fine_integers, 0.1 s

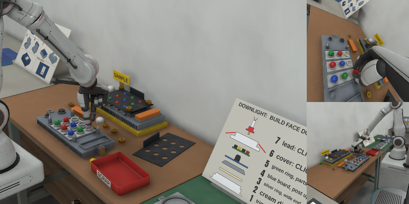R 508 86 87, -1 -1 -100, 73 68 -1, 15, tips 22 48 176, 34 84 178, 9 84 178, -15 61 79, -31 60 72. Base. Camera -459 -1275 909, 64 65 -41, 72 -69 1
50795,8603,8697,-12570,-28749,197,1496,2160,4784,17613,3361,8390,17775,881,8429,17797,-1458,6080,7933,-3137,5962,7211,0,0,0

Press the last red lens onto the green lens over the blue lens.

50844,8821,7803,-12363,-28883,-15,0,2242,5601,17394,3279,7984,17656,859,7979,17625,-1492,6092,7923,-3062,5928,7214,0,10,1
